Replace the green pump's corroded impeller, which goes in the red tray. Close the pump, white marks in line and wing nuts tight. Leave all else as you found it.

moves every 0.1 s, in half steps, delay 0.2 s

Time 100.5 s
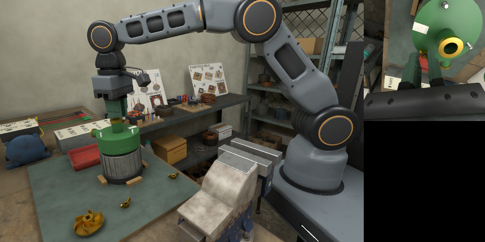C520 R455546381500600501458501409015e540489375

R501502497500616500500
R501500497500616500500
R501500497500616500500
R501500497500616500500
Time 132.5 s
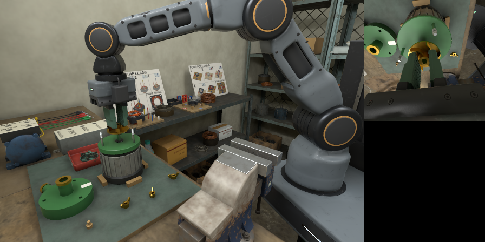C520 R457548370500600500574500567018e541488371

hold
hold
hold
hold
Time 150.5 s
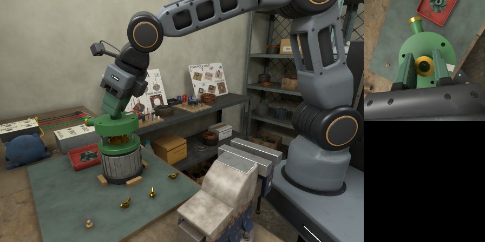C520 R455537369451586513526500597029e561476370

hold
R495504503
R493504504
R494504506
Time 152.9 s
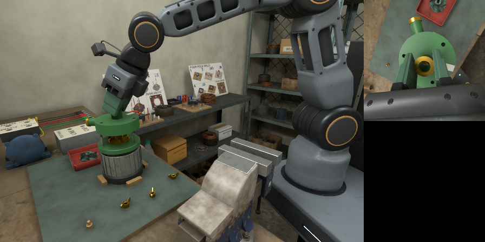C520 R456538370451586513526500597029e562476370

R494504502
R495504503
R496504505
R496504505500502500500
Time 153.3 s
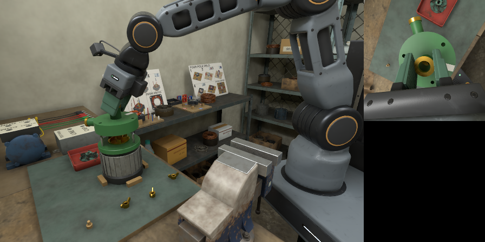C520 R455538370451586513526500597029e562476370

R498506504500504500500
R498506501500500500500
R499504498500494500500
R499504498500494500500
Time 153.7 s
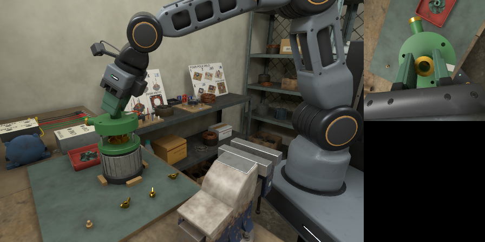C520 R455538370451586513527500596029e562476370

R499504498499498498500
R499504498499504498500
R499506498499508498500
R499504498499504498500
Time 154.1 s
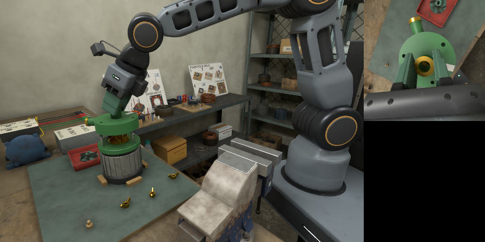C520 R456538370451586512525500597029e562476370

R499504496500496500500
R498504494500492500500
R498506497500496500500
R496504498500504500500
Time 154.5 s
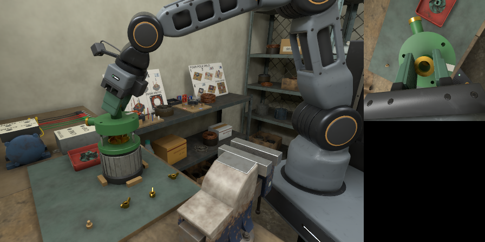C520 R456538370451586513525500597029e562476370

R496504498500508500500
hold
R494504499499498498500
R494504499499492498500
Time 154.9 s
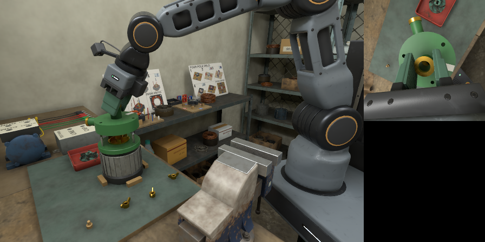C520 R456538370451586514527500596029e562476370

hold
R494506499500502500500
R496504501500506500500
R497504502500506500500
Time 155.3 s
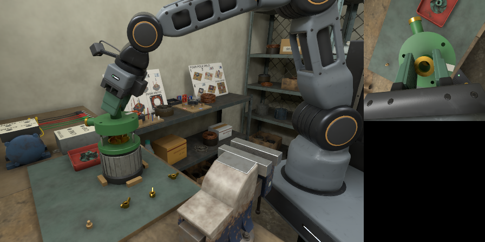C520 R455538370451586513525500597029e562476370

R498504501500500500500
R499504498499494498500
R500504500499494498500
R500506500500500500500
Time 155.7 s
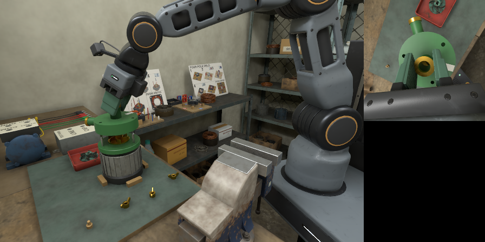C520 R455538370451586513526500597029e562476370

R502506499500506500500
R501504497499506498500
R499504496
R498504494500496500500
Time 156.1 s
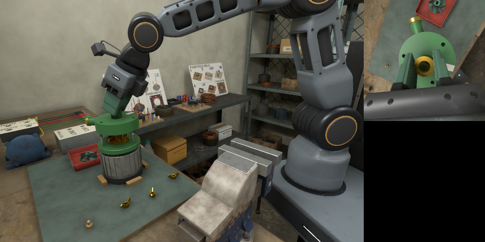C520 R456538371451586514526500596029e562476370

R497504492500492500500
R497504492500496500500
R495504496500504500500
R493504497499508498500
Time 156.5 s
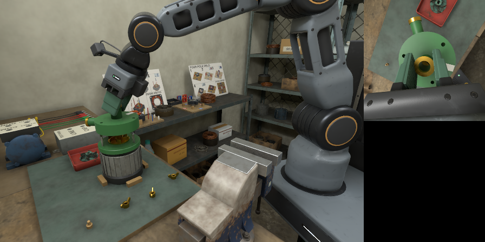C520 R456538370451586512524500597029e562476370

hold
R494506499498496501500
R494506502498492501500
R494504502
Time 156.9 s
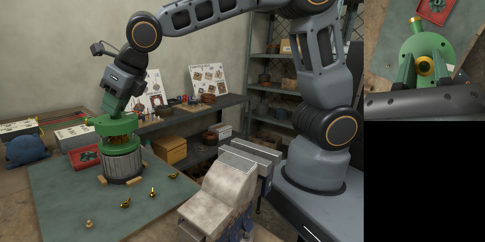C520 R455538370452586514527500596029e561476370

R492504503500502500500
R495506503500508500500
R499506503
R501504502499498498500
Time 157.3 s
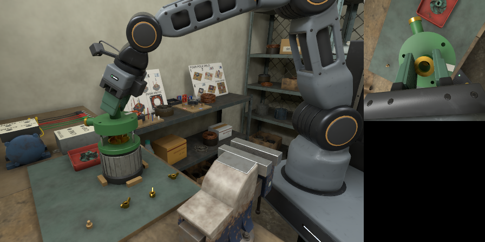C520 R455538370451586514527500596029e561476370

R503506501499494498500
R503504501500494500500
R503504501499500498500
R503504501499506498500
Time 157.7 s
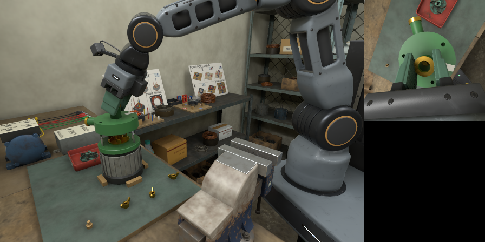C520 R455538371451586512524500597029e562476370

R501504497500508500500
R500504493500502500500
R500504493500494500500
R497502492500492500500
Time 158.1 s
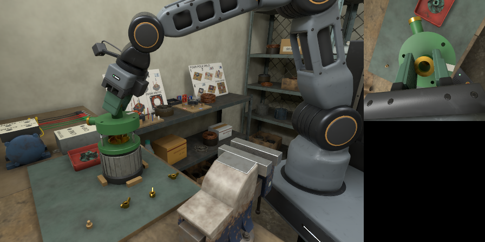C520 R456538371451586514527500596029e562476370

R497502492499498498500
R497504495499506498500
R495504496500508500500
R495504496500502500500
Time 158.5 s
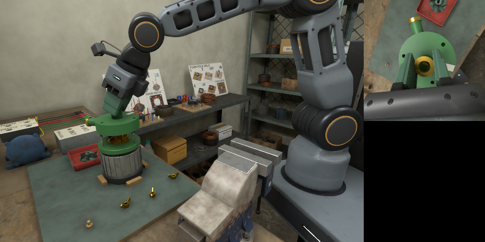C520 R456538370451586513525500597029e562476370

R493504497500494500500
R493504497500492500500
R494504499
R493504500500504500500
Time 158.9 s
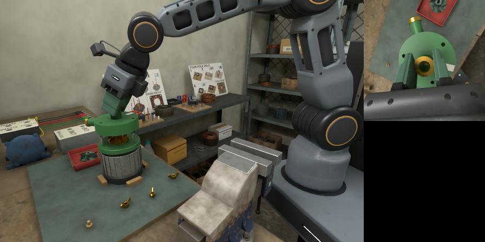C520 R456538370451586513525500597029e562476370

R493504500500508500500
R494504502
R496506501499496498500
R497504502500492500500
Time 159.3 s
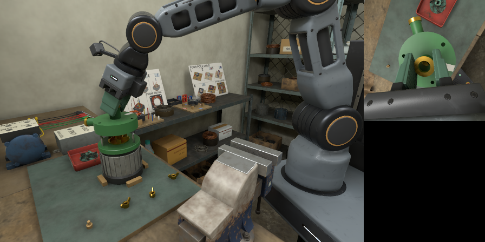C520 R455538370451586514527500596029e561476370

R497504502
R495506503500502500500
R495504503500508500500
R497504502
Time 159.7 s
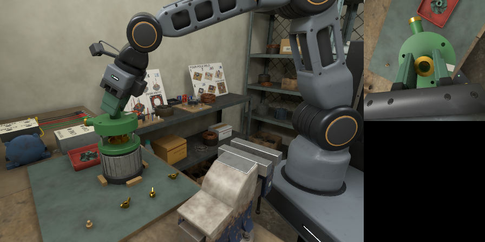C520 R455538370451586512524500597029e561476370

R498504501499500498500
R500504500499494498500
R501504502500494500500
R501506502500500500500
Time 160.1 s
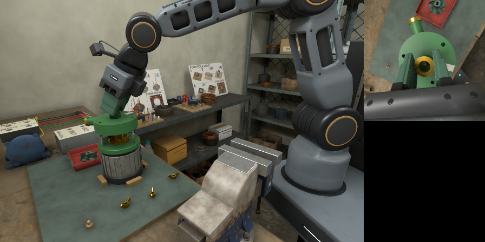C520 R455538371451586513526500597029e561476370

R500504500499506498500
R500504500499506498500
R501504497
R502504496500496500500
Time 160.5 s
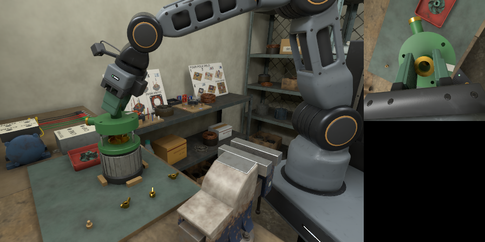C520 R455538371451586514526500596029e562476370

R501504494500492500500
R502504496500498500500
R501506497499504498500
R499506496499508498500
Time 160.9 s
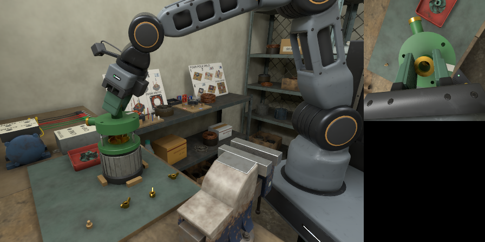C520 R456538371451586512524500597029e562476370

R499504496500504500500
R498504494498496501500
R498504494498492501500
R497504495
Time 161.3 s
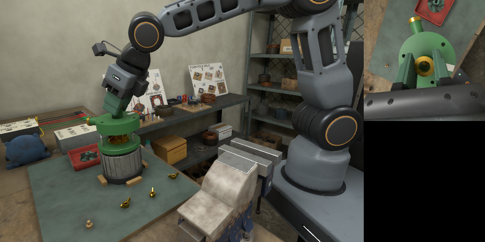C520 R456538370451586514527500596029e562476370

R497504495500504500500
R495504496500508500500
R493504497
R492504496499498498500
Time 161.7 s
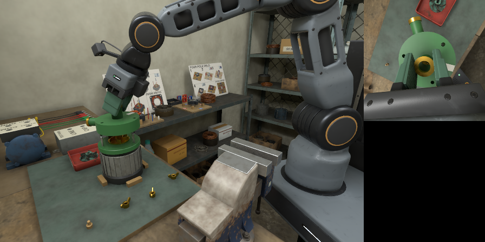C520 R456538370451586514527500596029e562476370

R495504496499492498500
R494504499
R493504500498500501500
R493506500498506501500
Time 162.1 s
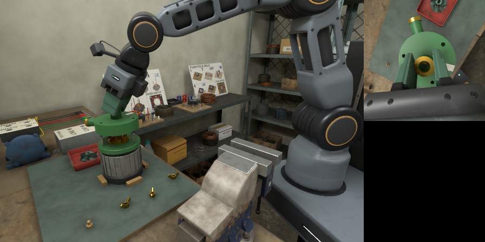C520 R456538370451586512524500597029e562476370

R496506501500506500500
hold
hold
R497502499
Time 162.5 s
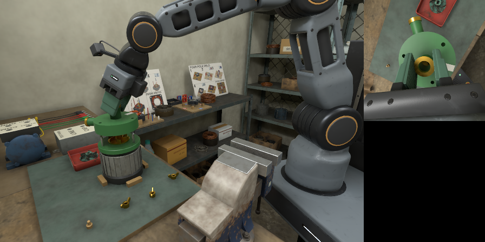C520 R455538370451586514527500596029e561476370

R497498499500500500500
R496496501500506500500
R497494502500516500500
R498496501498522501500
R500498500498522501500
R499496498501512502500
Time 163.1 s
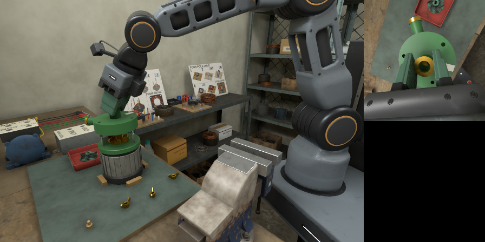C520 R455537370453586516532500595029e561476369

hold
hold
R499500498500500500500
R499500498
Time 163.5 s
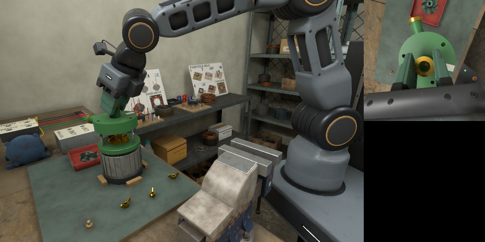C520 R455537371454586521542500591029e560477369

hold
R499502498
R499506498
R499508498
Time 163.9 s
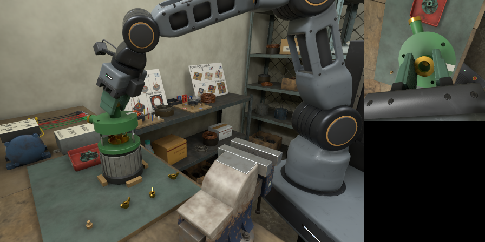C520 R455537371454586521542501591029e560477369

R499510498
R499516498
R499500498
hold
hold
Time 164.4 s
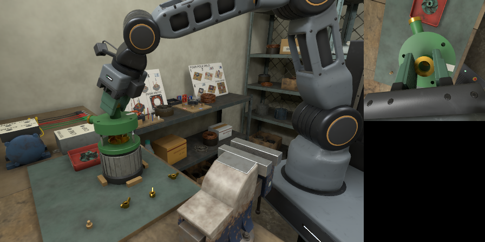C520 R455538371453586521542500591029e560477369

hold
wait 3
R498498497500502500500
R499496496501504502500
hold
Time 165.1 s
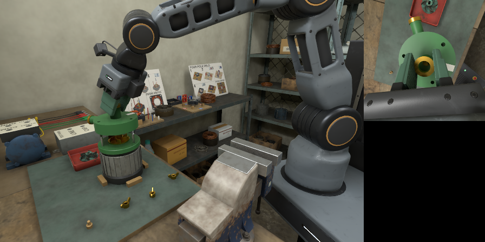C520 R455538371454586521542500591029e560477369

hold
R501502497
R499504498
R499506498
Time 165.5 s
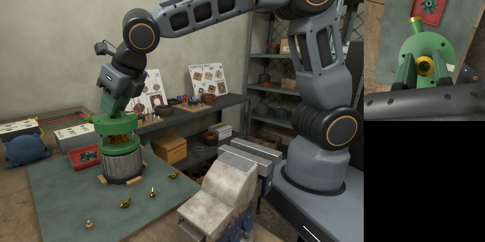C520 R455537370454586522543500590029e560477369

R499510498
R499510498
R499510498
R499510498
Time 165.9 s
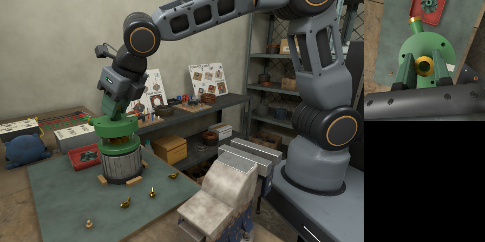C520 R455539370454586522543500590029e560477369

R499512498
R499510498
R499510498
R499510498
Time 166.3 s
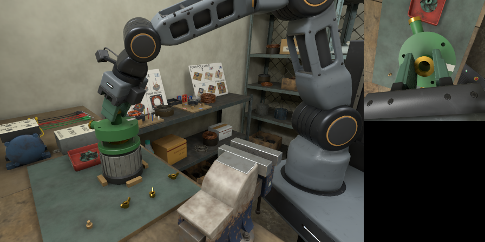C520 R455542370454586522543500590029e559477369

R499510498
R499510498
R499510498
R499510498
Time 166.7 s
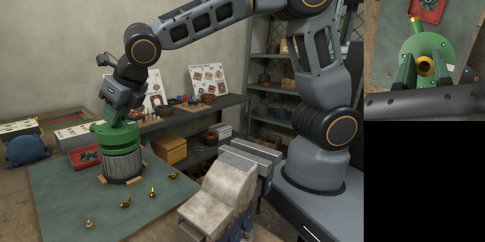C520 R455544370454586522543500590029e559477368

R499510498
R499510498
R499510498
R499508498
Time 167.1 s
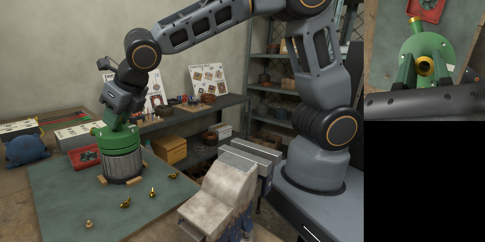C520 R455546371454586522543500590029e558478368

hold
hold
R499500498
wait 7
R499502498500500500517
hold
hold
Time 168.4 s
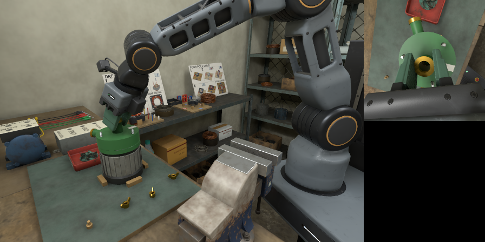C520 R455547371454586522543500590029e558478368

hold
hold
hold
hold
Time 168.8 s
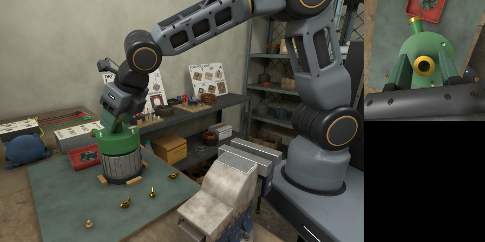C520 R455547371454586522543500590046e558478368

hold
hold
hold
R497502499
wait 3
R499486498
R501468497499502498500
R511464495489514502500
R526474492476530507471
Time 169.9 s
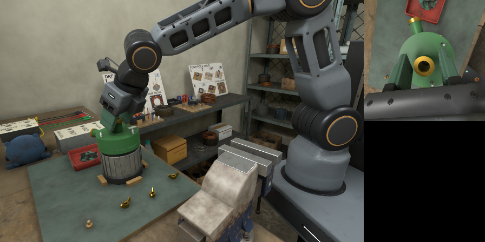C520 R455546371454586522543500590046e558478368

R546500486453550509500
R557522481433566511500
R560536482426578508500
R558542483427586503500
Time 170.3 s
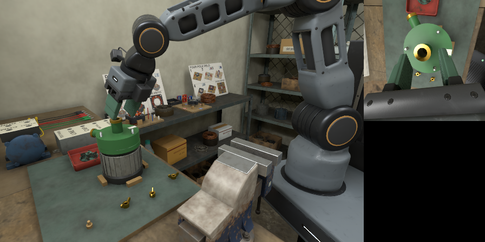C520 R461541369454588515562519576046e565475370

R552546485435592500500
R552550487443596494500
R553556489453598476500
R551558490462596458500
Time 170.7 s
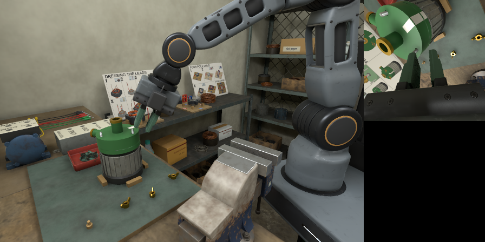C520 R476550365453588497588547494017e577472371

R547564491475592444500
R543566493483588439500
R530558494491570453500
R517546496498548475500
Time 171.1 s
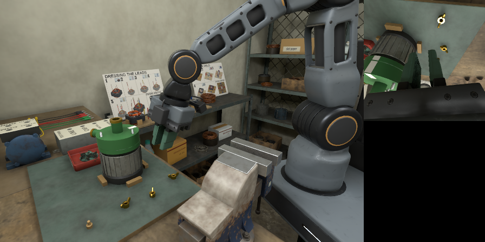C520 R488563364483598499567511426017e568474370

R508526497501524490500
R502510499
hold
R497502499
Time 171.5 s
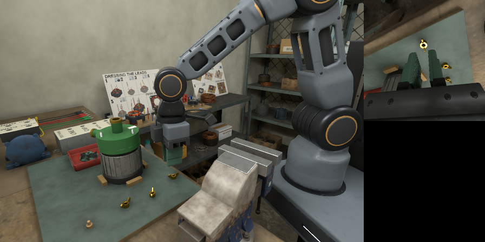C520 R492571363499600500542500409017e563476370

R496504498
R497516499501500497500
R498528501
R498538501
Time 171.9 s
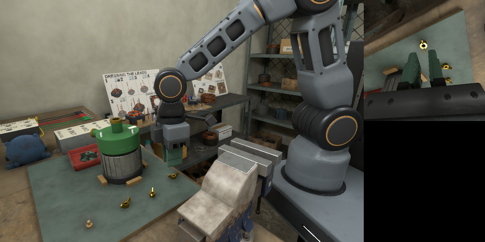C520 R491572363499600500542500409017e562476370

R500542500
R499534498
R497522499
R499512498
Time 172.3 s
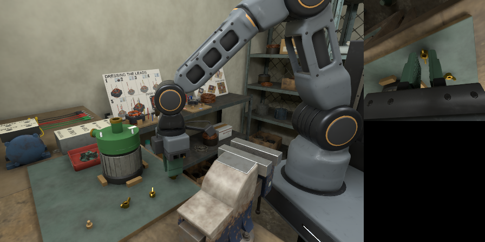C520 R492580363501600500542499409017e558478369

hold
R497502499
R497502499500502500494
hold
hold
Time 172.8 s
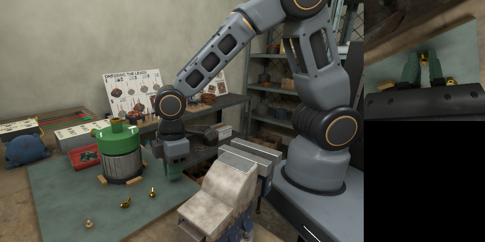C520 R492582363500600500542500409017e556478369

hold
R499502498500500500496
hold
R499502498500500500496
